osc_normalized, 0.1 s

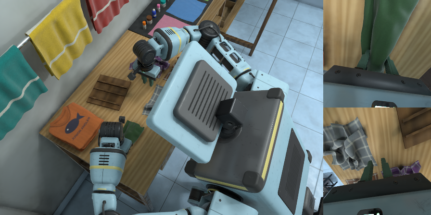R 551 -179 885, -1 -1 -100, 100 -7 -1, 24. L 530 144 814, 1 -1 -100, -100 2 -1, 41. Base. Camera 217 372 1811, 21 -43 -88, -91 -41 -2

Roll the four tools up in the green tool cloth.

[0.000, 0.000, 0.000, 0.000, 0.000, 0.000, 0.56, 0.000, 0.000, 0.000, 0.000, 0.000, 0.000, 0.30, 0.000, 0.000, 0.000]
